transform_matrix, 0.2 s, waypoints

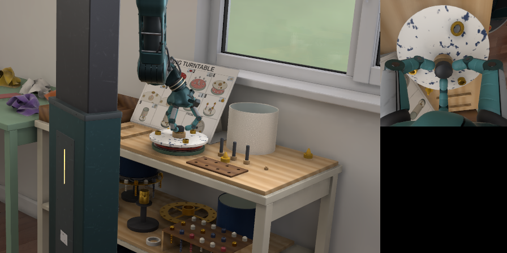R 376 253 862, -1 0 -100, -88 48 1, 39, tips 0 -28 136, 24 14 135, -24 14 136. Base. Camera -869 -1530 1449, 57 78 -25, 82 -57 6
matrix: -0.475 -0.880 -0.009 0.376 -0.880 0.475 -0.004 0.253 0.008 0.006 -1.000 0.862; gripper: 0.039; thumb: 0.000 -0.028 0.136; index: 0.024 0.014 0.135; middle: -0.024 0.014 0.136
base: 0.000 0.000 0.000

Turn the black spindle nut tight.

matrix: 0.007 -1.000 -0.004 0.376 -1.000 -0.007 0.001 0.252 -0.001 0.004 -1.000 0.862; gripper: 0.040; thumb: 0.000 -0.027 0.136; index: 0.024 0.013 0.136; middle: -0.024 0.013 0.136
